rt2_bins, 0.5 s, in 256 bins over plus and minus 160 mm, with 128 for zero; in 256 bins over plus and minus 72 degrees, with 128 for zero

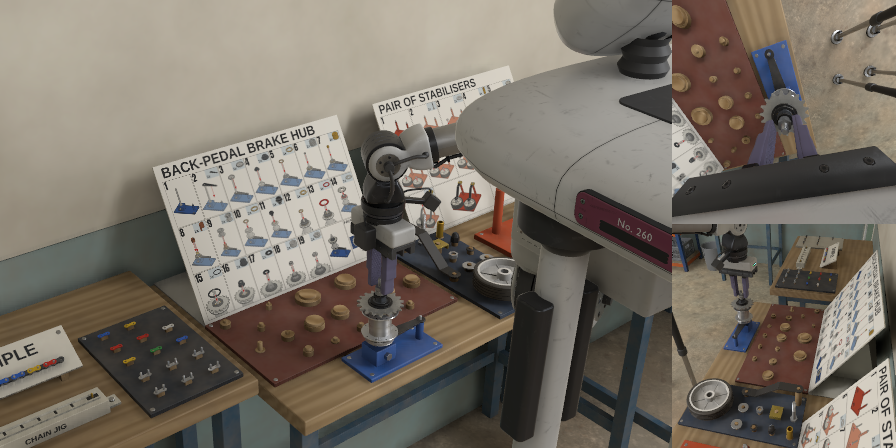R 607 10 151, 0 0 -100, -100 -2 0, 24. Camera -443 791 948, 74 -49 -47, -55 -84 1

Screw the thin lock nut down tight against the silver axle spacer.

0 127 128 128 128 128 230 199
